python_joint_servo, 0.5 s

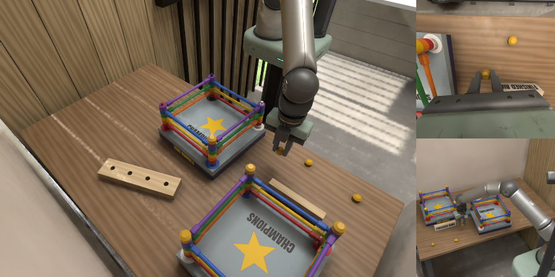R joints -29 53 11 76 -11 52 37, 553 367 83, 0 0 -100, -10 100 0, 22. Torso joints 505. Base. Camera 1035 531 654, -49 -46 -74, -67 74 -2
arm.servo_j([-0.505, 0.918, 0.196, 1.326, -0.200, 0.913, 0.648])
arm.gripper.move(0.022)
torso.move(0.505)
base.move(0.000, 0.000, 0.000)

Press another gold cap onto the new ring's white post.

arm.servo_j([-0.382, 0.599, 0.232, 1.628, -0.167, 0.932, 0.647])
arm.gripper.move(0.000)
